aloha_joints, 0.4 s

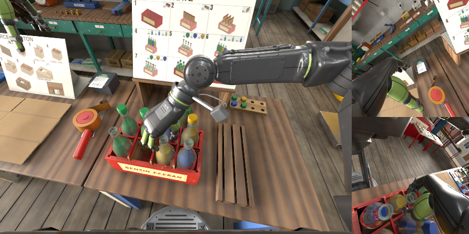R joints 100 26 -99 112 122 -52 -45, 312 38 213, 0 1 -100, -50 87 1, 39, tips 15 20 124, 23 73 126, 7 73 125, -10 41 63, -22 40 58. L joints 106 63 -70 87 80 -91 23, 522 388 416, 0 0 -100, -100 -1 0, 96, tips 15 12 123, 21 -106 124, 4 -106 125, -13 -107 122, -28 -104 102. Torso joints 457. Base. Head 0 52. Camera 99 2 600, 62 0 -79, 0 -100 0
[1.846, 1.102, -1.217, 1.520, 1.405, -1.584, 0.395, 1.00, 0.015, 0.012, 0.123, 0.021, -0.106, 0.124, 0.004, -0.106, 0.125, -0.013, -0.107, 0.122, -0.028, -0.104, 0.102, 1.752, 0.446, -1.734, 1.956, 2.138, -0.911, -0.787, 0.40, 0.015, 0.020, 0.124, 0.023, 0.073, 0.126, 0.007, 0.073, 0.125, -0.010, 0.041, 0.063, -0.022, 0.040, 0.058, 0.457, 0.000, 0.000, 0.000, 0.001, 0.901]

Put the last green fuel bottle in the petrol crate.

[1.846, 1.102, -1.217, 1.521, 1.405, -1.584, 0.395, 1.00, 0.015, 0.012, 0.123, 0.021, -0.106, 0.124, 0.004, -0.106, 0.125, -0.013, -0.107, 0.122, -0.028, -0.104, 0.102, 1.770, 0.448, -1.710, 1.953, 2.159, -0.935, -0.779, 0.40, 0.015, 0.020, 0.124, 0.023, 0.073, 0.126, 0.007, 0.073, 0.125, -0.010, 0.040, 0.066, -0.021, 0.039, 0.059, 0.457, 0.000, 0.000, 0.000, -0.001, 0.899]
